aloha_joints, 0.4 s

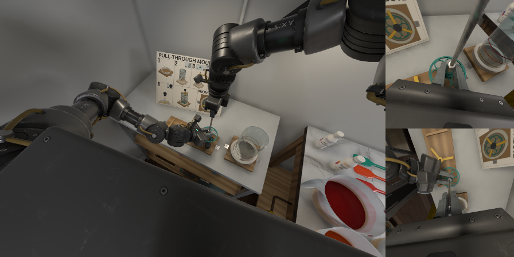R joints 114 -16 -123 88 -51 24 -71, 472 73 241, 0 0 -100, 100 -7 0, 7. L joints 55 37 -113 117 23 -47 -120, 470 75 85, 63 -51 -58, -63 -78 0, 20. Torso joints 887. Base. Head 21 59. Camera 113 25 707, 48 19 -86, 36 -93 0
[0.960, 0.647, -1.978, 2.045, 0.400, -0.827, -2.089, 0.18, 1.982, -0.272, -2.140, 1.531, -0.898, 0.425, -1.241, 0.07, 0.887, 0.000, 0.000, 0.000, 0.371, 1.031]

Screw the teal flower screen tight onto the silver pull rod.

[0.959, 0.647, -1.978, 2.046, 0.401, -0.828, -2.090, 0.00, 1.916, -0.238, -2.036, 1.516, -1.037, 0.359, -0.690, 0.00, 0.887, 0.000, 0.000, 0.000, 0.372, 1.028]
